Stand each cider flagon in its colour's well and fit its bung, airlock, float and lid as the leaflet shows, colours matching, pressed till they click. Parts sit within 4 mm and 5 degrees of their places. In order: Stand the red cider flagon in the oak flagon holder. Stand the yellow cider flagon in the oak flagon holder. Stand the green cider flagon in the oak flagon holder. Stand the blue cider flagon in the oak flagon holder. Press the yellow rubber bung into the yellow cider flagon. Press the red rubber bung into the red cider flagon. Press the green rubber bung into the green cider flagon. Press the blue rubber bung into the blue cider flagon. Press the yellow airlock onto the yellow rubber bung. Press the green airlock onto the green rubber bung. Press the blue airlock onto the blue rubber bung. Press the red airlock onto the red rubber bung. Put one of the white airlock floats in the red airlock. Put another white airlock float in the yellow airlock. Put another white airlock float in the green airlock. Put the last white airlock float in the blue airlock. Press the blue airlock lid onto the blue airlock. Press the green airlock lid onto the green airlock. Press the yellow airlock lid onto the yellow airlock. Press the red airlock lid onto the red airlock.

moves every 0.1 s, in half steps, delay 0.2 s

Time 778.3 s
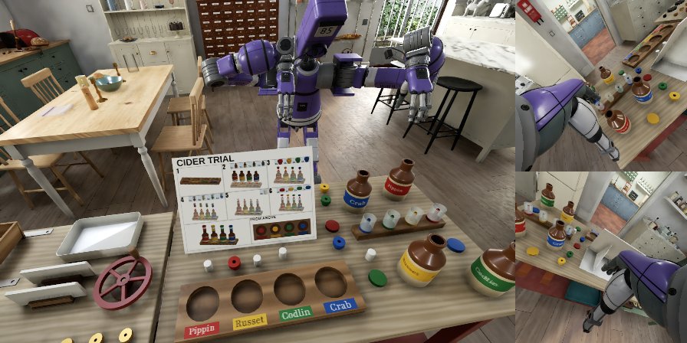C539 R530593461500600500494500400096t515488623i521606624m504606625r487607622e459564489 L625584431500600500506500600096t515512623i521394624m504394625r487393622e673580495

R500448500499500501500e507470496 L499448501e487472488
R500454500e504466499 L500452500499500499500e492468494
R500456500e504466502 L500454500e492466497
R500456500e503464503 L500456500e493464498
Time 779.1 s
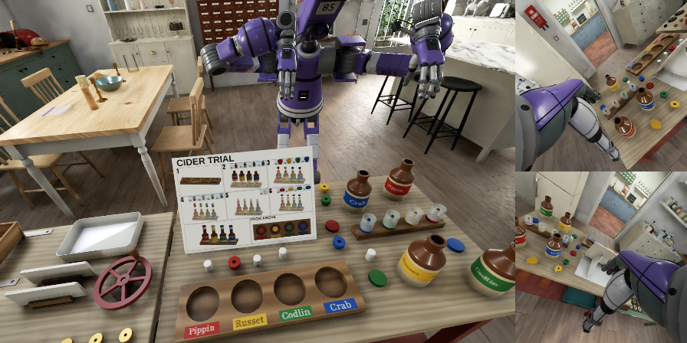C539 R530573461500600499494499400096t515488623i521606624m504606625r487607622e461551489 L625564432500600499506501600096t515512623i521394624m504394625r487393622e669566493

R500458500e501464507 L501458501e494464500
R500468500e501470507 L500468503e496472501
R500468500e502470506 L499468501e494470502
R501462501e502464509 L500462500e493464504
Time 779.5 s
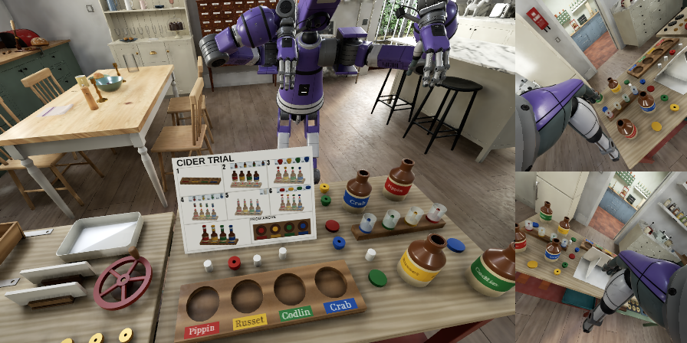C539 R530564461500600499494499400096t515488623i521606624m504606625r487607622e461543490 L625556432500600499506501600096t515512623i521394624m504394625r487393622e668559493

R500454500e502456511 L501454499e493458504
R500462500e502462511 L500462500e493462504
R500470500e502470511 L499470499e491470505
R501476499500500500500e500468516 L499476499501500499500e494470511
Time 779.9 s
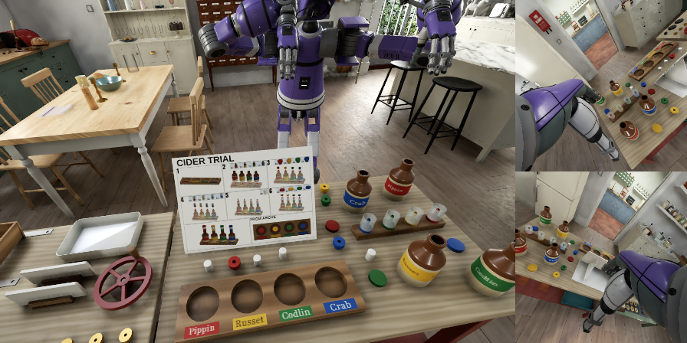C539 R530556462500600499494499400096t515488623i521606624m504606625r487607622e461536492 L625547432500600499506501600096t515512623i521394624m504394625r487393622e667551493

R500490497501500501500e501480513 L500492497e494482508
R497504497503500500500e500500503 L500506497503500500500e493502501
R499504499 L500506497
hold
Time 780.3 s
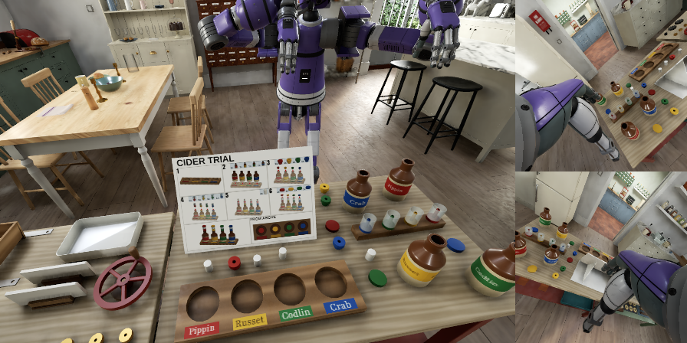C539 R530554461500600500494500400096t515488623i521606624m504606625r487607622e461532495 L625545431500600500506500600096t515512623i521394624m504394625r487393622e665547495

hold
hold
B501499500
B507497498
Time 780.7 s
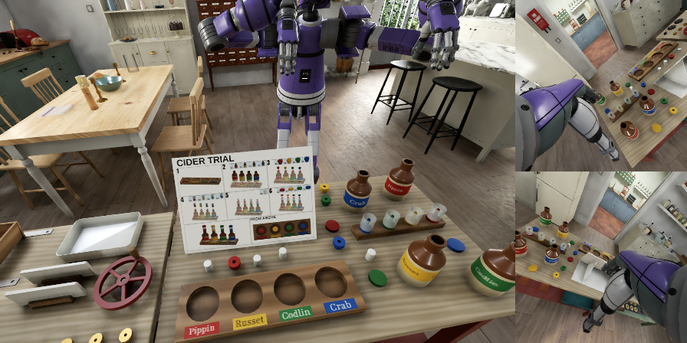C539 R530554461500600500494500400096t515488623i521606624m504606625r487607622e461532495 L625545431500600500506500600096t515512623i521394624m504394625r487393622e665548494

B516494494
B525490490
B534486487
B542483485
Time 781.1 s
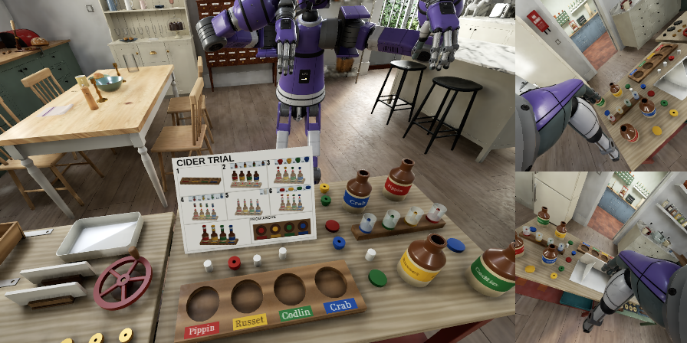C539 R526553457500600500493500400096t515488623i521606624m504606625r487607622e457532490 L621545425500600500507500600096t515512623i521394624m504394625r487393622e661548487

B549480483
B555477480
B559475478
B563474477
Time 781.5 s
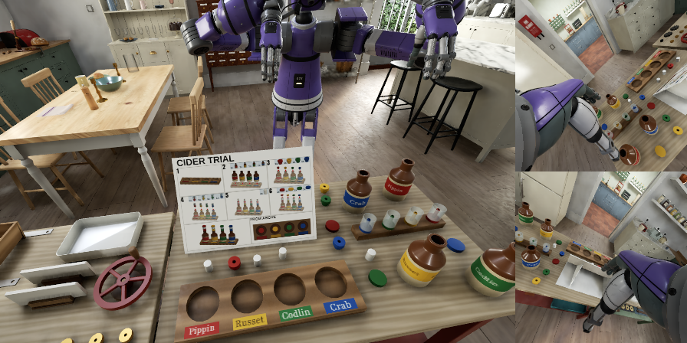C539 R511554439500600500488500401096t515488623i521606624m504606625r487607622e444532476 L604545403500600500512500599096t515512623i521394624m504394625r487393622e648548463

R499500499 B565473476
B565473476
B564473476
B563473477
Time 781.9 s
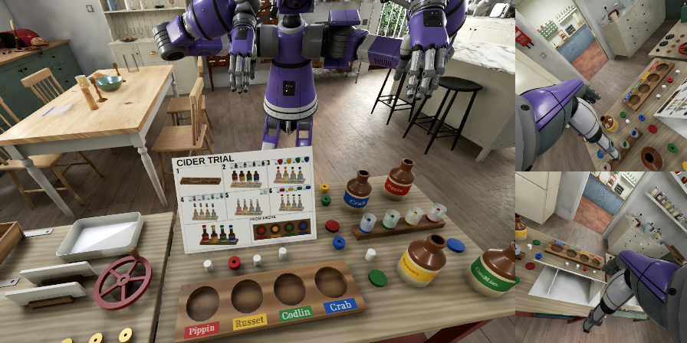C539 R490554416500600500481500402096t515488623i521606624m504606625r487607622e426532459 L580545373500600500519500598096t515512623i521394624m504394625r487393622e628548431

B558476479
B554477480
B549480482
B541483485
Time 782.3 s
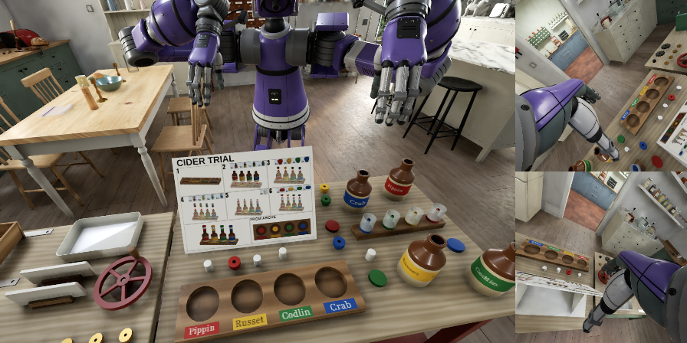C539 R468554397500600500475500403096t515488623i521606624m504606625r487607622e407532443 L555545349500600500526500597096t515512623i521394624m504394625r487393622e607548403

B534487487
B524490491
B515494494
hold
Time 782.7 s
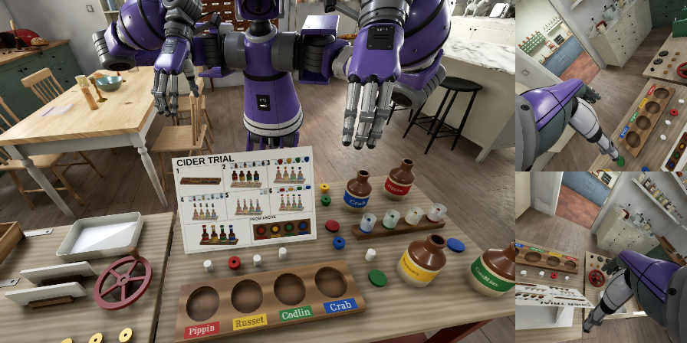C539 R455554386500600500471500404096t515488623i521606624m504606625r487607622e396532435 L540545334500600501529499596096t515512623i521394624m504394625r487393622e594548387

hold
hold
hold
hold
